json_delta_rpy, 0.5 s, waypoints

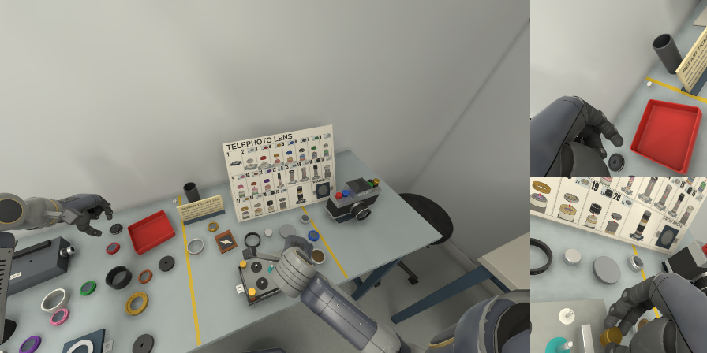R 376 -110 74, 0 0 -100, 92 -39 0, 10, tips 12 34 124, 25 58 124, 6 60 125, -10 43 56, -22 42 51. L 482 398 192, 0 0 -100, -99 17 0, 21, tips 15 -22 125, 15 -72 126, 6 -44 74, -10 -40 66, -21 -39 60. Base. Camera 113 -8 701, 70 -8 -71, -11 -99 0

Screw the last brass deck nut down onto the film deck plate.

{"right": {"position": {"x": 0.8, "y": -1.0, "z": 0.7}, "rotation": {"roll": -0.1, "pitch": -0.4, "yaw": -5.9}, "grip": 0.00, "thumb": {"thumb_x": 12.7, "thumb_y": 35.1, "thumb_z": -18.0}, "index": {"index_x": -4.9, "index_y": -15.9, "index_z": -7.0}, "middle": {"middle_x": -1.0, "middle_y": -18.2, "middle_z": -9.3}, "ring": {"ring_x": -0.1, "ring_y": -0.6, "ring_z": 0.1}, "little": {"little_x": 0.4, "little_y": 0.0, "little_z": 0.0}}, "left": {"position": {"x": 0.2, "y": 0.0, "z": -0.1}, "thumb": {"thumb_x": 0.0, "thumb_y": -0.5, "thumb_z": -0.2}, "index": {"index_x": -0.2, "index_y": -0.1, "index_z": 0.0}, "middle": {"middle_x": -0.3, "middle_y": 0.1, "middle_z": -0.4}, "ring": {"ring_x": 0.0, "ring_y": 0.1, "ring_z": 0.0}, "little": {"little_x": 0.2, "little_y": 0.0, "little_z": 0.0}}, "base": {"forward": 0.1, "left": 0.1, "turn_left": 0.0}}
